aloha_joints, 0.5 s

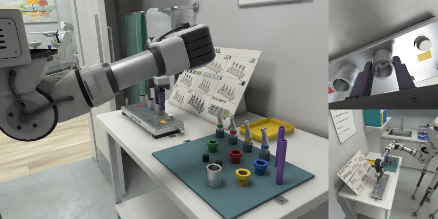R joints 23 105 -94 96 -75 85 91, 716 231 64, 0 0 -100, -31 -95 0, 35. Torso joints 611. Base. Camera 155 -544 370, 57 76 -32, 79 -61 -5
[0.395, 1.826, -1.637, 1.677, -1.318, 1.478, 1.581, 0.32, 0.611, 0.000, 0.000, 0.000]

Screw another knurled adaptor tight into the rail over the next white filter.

[0.397, 1.826, -1.637, 1.676, -1.317, 1.477, 1.588, 0.44, 0.611, 0.000, 0.000, 0.000]
